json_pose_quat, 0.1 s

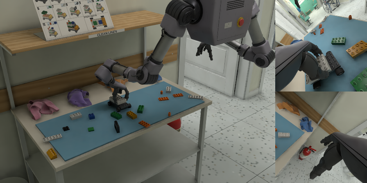R 330 -310 237, 0 0 -100, 100 0 0, 96, tips 15 -12 123, 26 105 124, 5 106 125, -16 106 122, -40 102 103. L 436 299 65, 0 0 -100, 2 100 0, 57, tips 15 -11 124, 24 -83 126, 5 -83 125, -12 -43 56, -27 -36 54. Base. Camera -948 1187 935, 72 -53 -44, -60 -80 -1
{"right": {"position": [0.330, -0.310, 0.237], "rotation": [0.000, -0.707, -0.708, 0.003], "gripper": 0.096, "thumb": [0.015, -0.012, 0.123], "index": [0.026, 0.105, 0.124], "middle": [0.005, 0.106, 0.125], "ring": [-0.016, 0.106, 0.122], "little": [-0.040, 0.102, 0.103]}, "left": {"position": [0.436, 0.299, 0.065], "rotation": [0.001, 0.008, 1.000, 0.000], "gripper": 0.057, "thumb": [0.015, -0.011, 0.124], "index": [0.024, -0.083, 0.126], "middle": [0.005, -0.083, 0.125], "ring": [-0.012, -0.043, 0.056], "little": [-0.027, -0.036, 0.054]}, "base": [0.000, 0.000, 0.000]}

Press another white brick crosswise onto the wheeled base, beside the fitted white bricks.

{"left": {"position": [0.435, 0.299, 0.058], "rotation": [-0.004, 0.008, 1.000, -0.002], "gripper": 0.042, "thumb": [0.019, -0.049, 0.115], "index": [0.022, -0.063, 0.123], "middle": [0.005, -0.063, 0.120], "ring": [-0.012, -0.042, 0.056], "little": [-0.027, -0.037, 0.054]}}
